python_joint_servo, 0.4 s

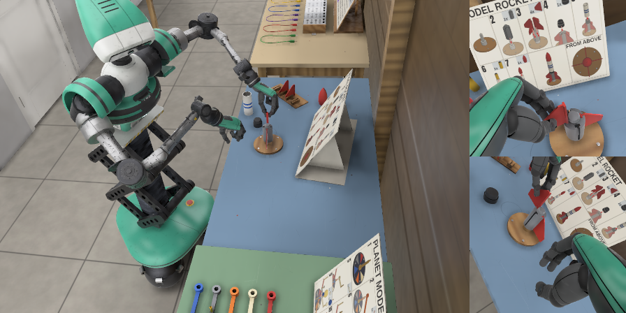R joints 63 21 -60 109 47 -77 20, 461 79 147, 0 1 -100, 61 79 1, 23, tips 15 28 124, 24 66 126, 6 66 126, -10 40 66, -22 39 59. L joints 68 87 -73 123 50 -42 81, 511 292 136, 18 -38 -91, -94 -34 -4, 0, tips 14 -39 124, 23 -53 125, 6 -53 125, -10 -43 56, -22 -42 51. Torso joints 211. Base. Camera 1194 -962 1193, -43 61 -67, 86 50 -10
right.servo_j([1.095, 0.366, -1.052, 1.902, 0.829, -1.347, 0.342])
right.gripper.move(0.023)
right.move_thumb(0.015, 0.028, 0.124)
right.move_index(0.024, 0.066, 0.126)
right.move_middle(0.006, 0.066, 0.126)
right.move_ring(-0.010, 0.040, 0.066)
right.move_little(-0.022, 0.039, 0.059)
left.servo_j([1.189, 1.518, -1.274, 2.147, 0.866, -0.729, 1.418])
left.gripper.move(0.000)
left.move_thumb(0.014, -0.039, 0.124)
left.move_index(0.023, -0.053, 0.125)
left.move_middle(0.006, -0.053, 0.125)
left.move_ring(-0.010, -0.043, 0.056)
left.move_little(-0.022, -0.042, 0.051)
torso.move(0.211)
base.move(0.000, 0.000, 0.000)

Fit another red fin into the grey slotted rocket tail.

right.move_thumb(0.015, 0.027, 0.124)
right.move_little(-0.021, 0.040, 0.059)
left.servo_j([1.142, 1.493, -1.300, 2.122, 0.770, -0.690, 1.485])
left.move_thumb(0.015, -0.048, 0.121)
left.move_index(0.023, -0.050, 0.123)
left.move_middle(0.005, -0.048, 0.122)
left.move_ring(-0.010, -0.042, 0.056)
left.move_little(-0.021, -0.042, 0.051)
